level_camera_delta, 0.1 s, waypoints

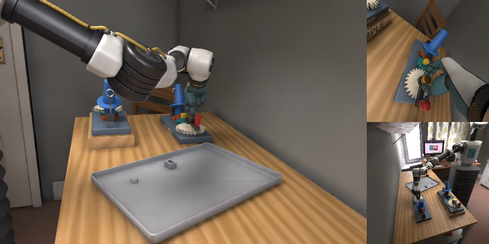R 39 271 968, 4 100 0, -9 0 100, 21, tips 14 29 124, 24 66 126, 6 66 125, -9 40 60, -21 40 55. Base. Camera 354, 1 29 96, 100 -4 0

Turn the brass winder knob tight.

R500499500501540501485t502516495i498489497m500492497r500500497l500500499 B500500500
